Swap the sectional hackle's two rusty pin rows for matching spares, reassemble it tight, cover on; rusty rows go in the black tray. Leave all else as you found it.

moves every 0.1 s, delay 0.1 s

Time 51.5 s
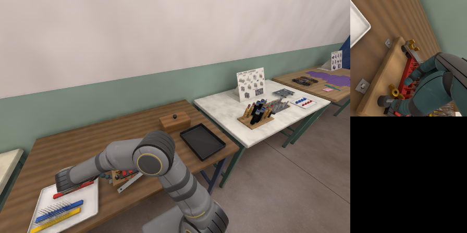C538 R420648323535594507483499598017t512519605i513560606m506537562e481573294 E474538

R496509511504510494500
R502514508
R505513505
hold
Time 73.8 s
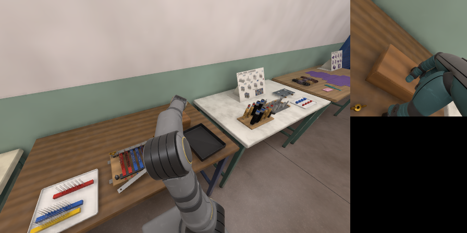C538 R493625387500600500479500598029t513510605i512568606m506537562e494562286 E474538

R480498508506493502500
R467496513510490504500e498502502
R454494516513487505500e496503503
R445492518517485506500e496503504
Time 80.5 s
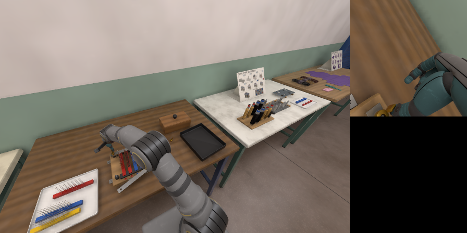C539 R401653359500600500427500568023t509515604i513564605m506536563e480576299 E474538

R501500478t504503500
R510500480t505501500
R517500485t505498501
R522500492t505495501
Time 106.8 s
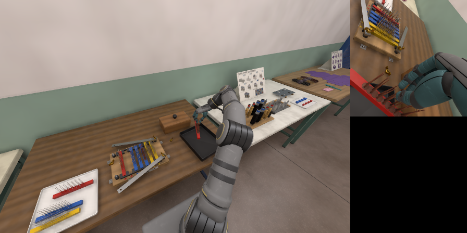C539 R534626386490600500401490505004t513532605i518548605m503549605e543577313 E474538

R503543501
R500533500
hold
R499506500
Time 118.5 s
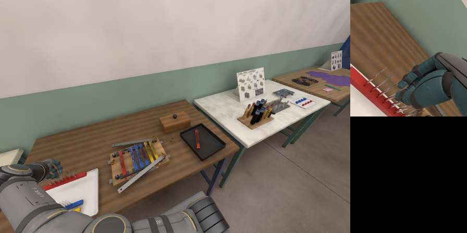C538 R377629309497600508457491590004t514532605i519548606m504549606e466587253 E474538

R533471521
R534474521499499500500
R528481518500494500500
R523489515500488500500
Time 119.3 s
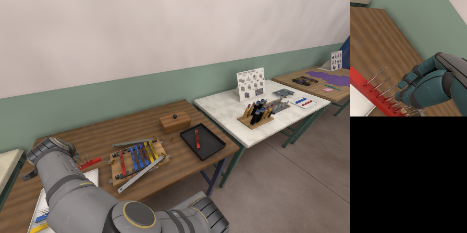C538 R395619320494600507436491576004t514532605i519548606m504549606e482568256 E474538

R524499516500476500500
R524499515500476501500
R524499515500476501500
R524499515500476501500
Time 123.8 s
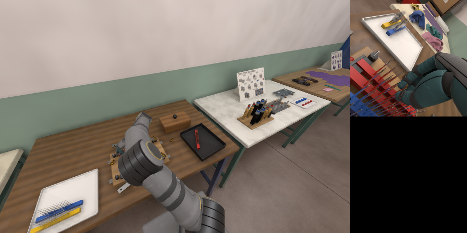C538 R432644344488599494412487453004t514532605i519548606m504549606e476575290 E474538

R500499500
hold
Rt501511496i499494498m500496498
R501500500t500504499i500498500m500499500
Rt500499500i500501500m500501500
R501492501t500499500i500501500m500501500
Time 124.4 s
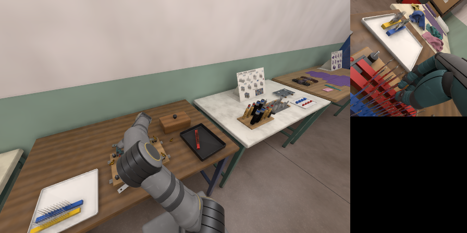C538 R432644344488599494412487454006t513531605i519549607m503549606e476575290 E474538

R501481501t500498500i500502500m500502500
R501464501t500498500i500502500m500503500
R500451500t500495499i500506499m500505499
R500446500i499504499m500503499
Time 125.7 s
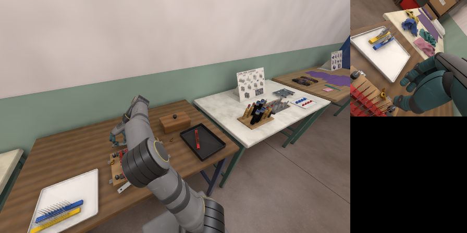C538 R432621344488599494412487453017t512525605i518554606m503554605e481570287 E474538

R500481495505499500500
R500471492508498500500
R501460489511497501500
R504452487513497502500
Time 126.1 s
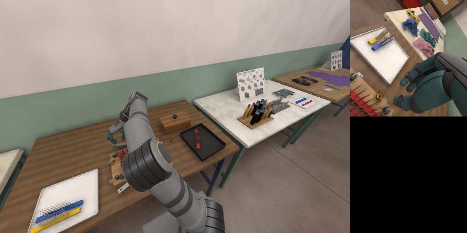C538 R432612342488599502413491451017t512525605i518554606m503554605e484566283 E474538

R509445486514498504500e528480474
R515441486513499505500e533480475
R521441489512500507500e539481480
R527446494510501508500e545483488
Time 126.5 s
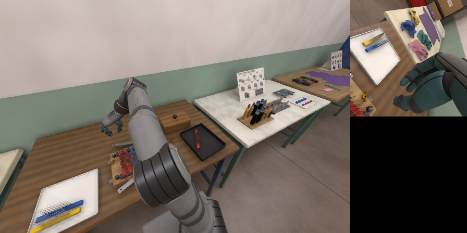C538 R436593337483597518415494448017t512525605i518554606m503554605e495559274 E474538

R532455502506502508500e549486497
R534468510502503508500e550490508
R534483518498503507500e547494518
R530502524495503505500e543499528
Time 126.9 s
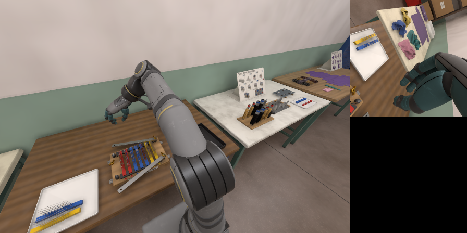C538 R446580339474594524414488451017t512525605i518554606m503554605e512555275 E474538

R525520529492503501500e535504535
R517536530489502498500e526508541
R509550529488501495500e516512544
R502558525488500493500e507514543
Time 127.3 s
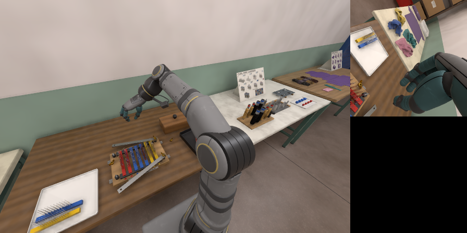C538 R453590349475596513412483455017t512525605i518554606m503554605e523557289 E474538

R498562519489500491500e500515540
R495560513490499490500e494515534
R495555507492498490500e492514529
R495547504494498491500e491512522
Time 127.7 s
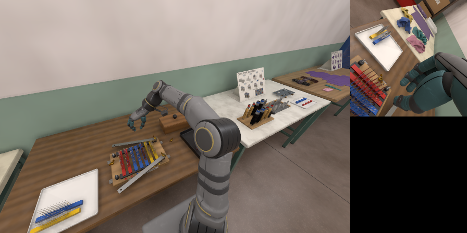C538 R453611354485599500411487456017t512525605i518554606m503554605e522562301 E474538

R497535502496499493500e492509516
R498522501497499495500e494506509
R499510500
hold
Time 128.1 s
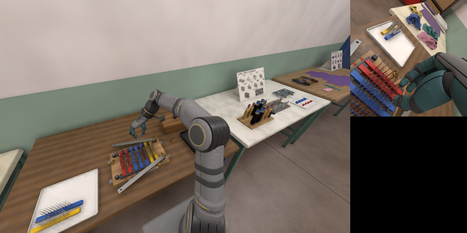C538 R452621354492600496411491455017t512525605i518554606m503554605e519565306 E474538

hold
hold
R501515500
R501530500
R501542499500501501500
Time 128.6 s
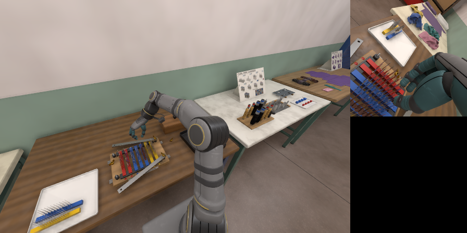C538 R452625354492600496411491455017t512525605i518554606m503554605e520566307 E474538

R501542500
R500538499
R500533500
R500526500
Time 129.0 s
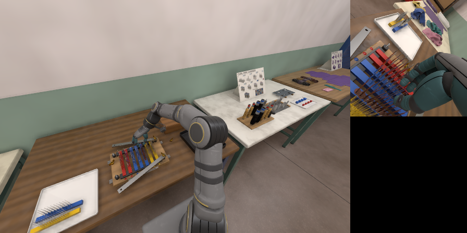C538 R452639354492600496411491455017t512525605i518554606m503554605e520568310 E474538

R501521500
R501513500
hold
hold
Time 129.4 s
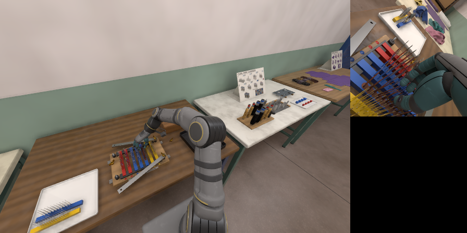C538 R452644354491600496411490455016t512525605i518554606m503553605e521570312 E474538

hold
Rt500506500i500493500m500496501
hold
Rt500506499i500493499m500496500
Rt500506500i500492500m500495500
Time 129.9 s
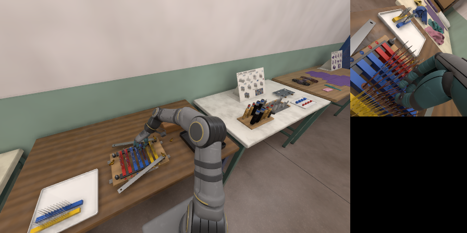C538 R452644354491599496411490455007t512530605i518549606m503550605e521570312 E474538

Rt500501499i500498499m500495500
Rt500502499i500497499m500501500
Rt501508497i499495498m500500499
Rt502514495i499492497m500499499
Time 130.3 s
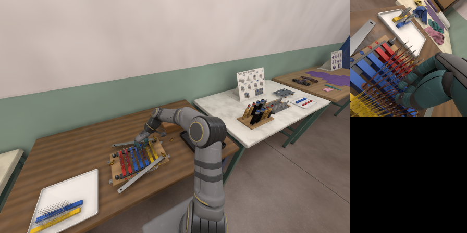C538 R452644354491599496411490455006t512529605i518547606m503549605e521570312 E474538

Rt502516494i499490496m500497499
Rt502515495i499489496
R500497501
R500487501
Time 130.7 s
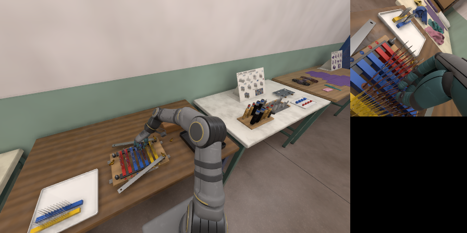C538 R452644354491599496411490455004t513531604i518547606m503549605e521570312 E474538

R500472501m500496499
R500456500
R502447500
R503444501
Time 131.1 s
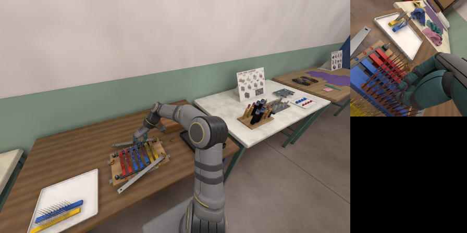C538 R452631354492600496411491455004t512531604i518547606m503549605e520566308 E474538

R514451504500501500500
R531466510500505500500
R549482515500508500500
R560494518500510500500
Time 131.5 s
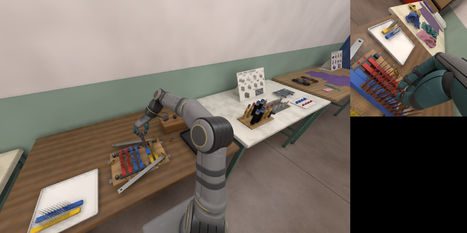C538 R461618356491600497409491459004t512531604i518547606m503549605e522563302 E474538

R564499519499510500500
R566502520499510499500
R566502520499510499500
R565502520500510499500
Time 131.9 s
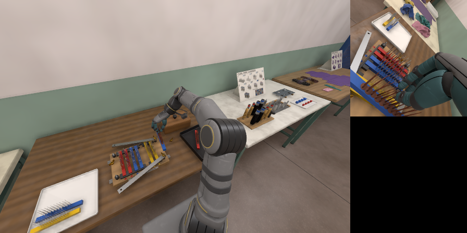C538 R483618363491600497405491471004t512531604i518547606m503549605e528562300 E474538

R565502519500509500500
R565502520500509500500
R565502520500510500500
R565502520500510500500
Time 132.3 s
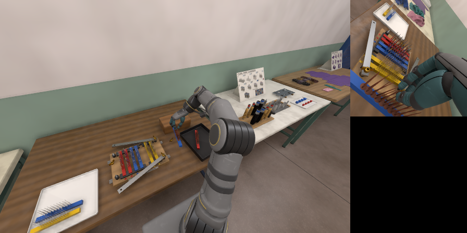C538 R505619370491600499402490482004t512531604i518547606m503549605e534564301 E474538

R565502519500510499500
R565502520500510499500
R564502520500510499500
R564502520500510500500
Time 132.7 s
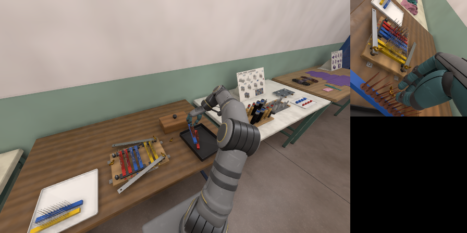C538 R528620377491600500401491494004t512531604i518547606m503549605e541570306 E474538

R561504518500509500500
R555508516500509500500
R541516512500507499500
R523526508
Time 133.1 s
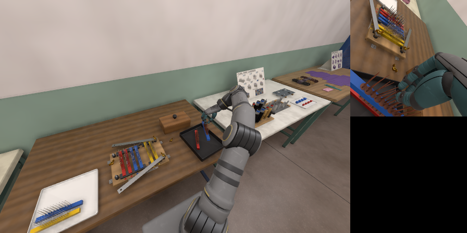C539 R547622382491600500401491504004t512531604i518547606m503549605e549579312 E474538

R509527504
R502518501t501514495m501496497
hold
hold
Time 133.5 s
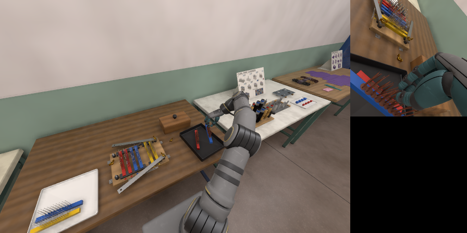C539 R550630383491600501401491506004t512531604i518547606m504549604e550581313 E474538

hold
hold
hold
R499499500
R498499500
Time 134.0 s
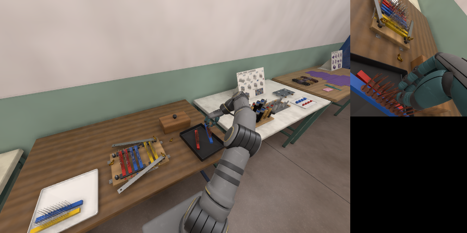C539 R549630383491600501401491506004t512531604i518547606m504549604e550581313 E474538

hold
hold
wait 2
R500512500500500501500
R500524500
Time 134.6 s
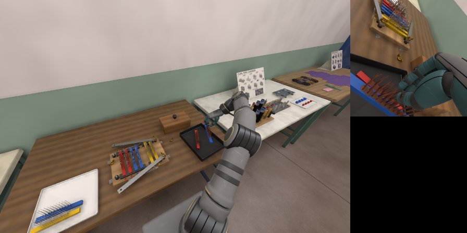C539 R549629383491600501401491505004t512531604i518547606m504549604e550581312 E474538

R500534500
R500535500
R500530500501500501500
R500525500t503514496m500496499
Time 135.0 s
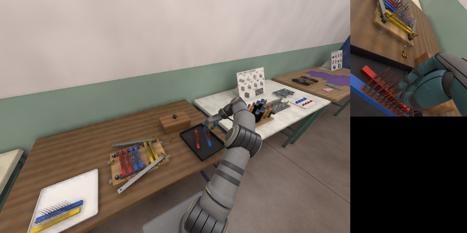C539 R549641383490600501401490506004t512531604i518547606m504549604e552583313 E474538

R500519500
R499516499
R500510500
hold
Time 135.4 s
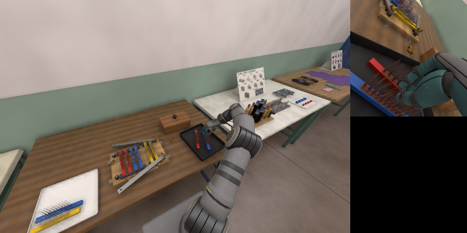C539 R549648383489599502401489505004t512531605i518547606m504549605e553585314 E474538

hold
hold
E509504
E532516
E561532
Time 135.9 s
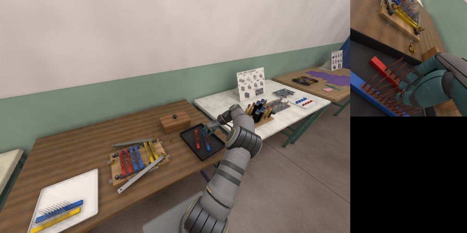C539 R552648382490599502401489507004t512531605i518547606m504549605e554585313 E474539

E582543
E582542
E559530
hold
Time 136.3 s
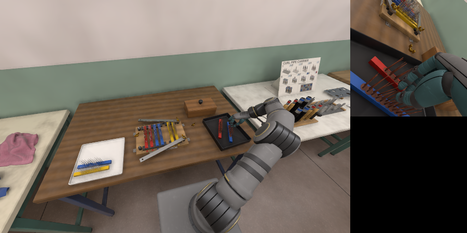C548 R596644360491599505407490536004t512531605i518547606m504549605e578581293 E492548

hold
hold
hold
hold
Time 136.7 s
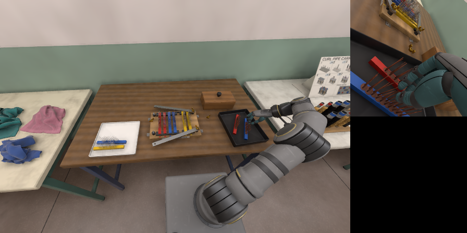C550 R606643353491599505410490543004t512531605i518547606m504549605e582580287 E496550

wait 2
Re496499504
R499501500e491497511
Re486496517
Rt504514495e484496520
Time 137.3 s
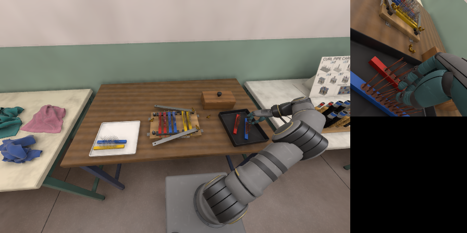C550 R606643353491599505410489543004t512531605i518547606m504549605e580579290 E496550

Re484498521
Re484501521
Re484503521
Re484505521
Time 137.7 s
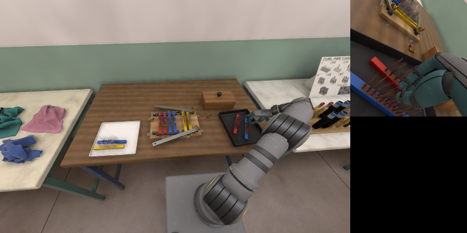C550 R606643353491599506410489543004t512531605i518547606m504549605e574579297 E496550

Re484506521
Re484509522
R500500500499501500500e485512522
Re485514521
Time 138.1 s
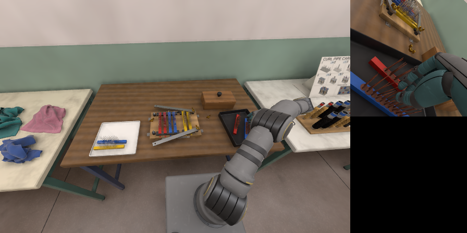C550 R606643353491599505410490543004t512531605i518547606m504549605e569581304 E496550

Re486516521
Re487519521
Rt502507498i499495498m500498499
R500500501t499500500i500499500m500499500
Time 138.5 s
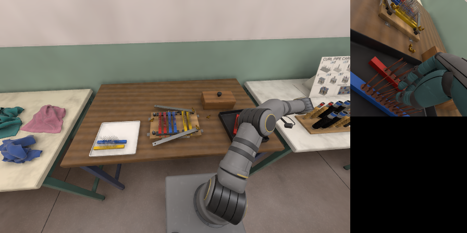C550 R606643353491599505411490544005t512531605i518547606m504549605e564587311 E496550

R500499501t500499500i500501500m500501500
Rt500499500i500502500m500502500
R498489500t500498500i500502500m500503500e501491495
R496472499t500498500i500503500m500503500e501479487
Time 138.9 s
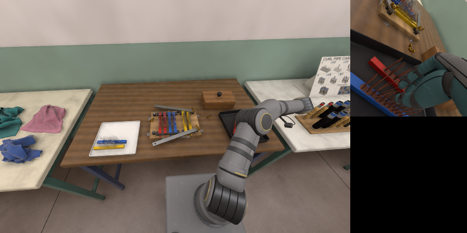C550 R606643353491599505411490544009t512529605i518549606m504551605e564587311 E496550

R482463498500502500500t501493499i500508499m500507500e489462481
R460469496500506500500i500507499m500505500
R437483494500510500500t501496499i500505499m500502500
R423493492500512500500i500501500
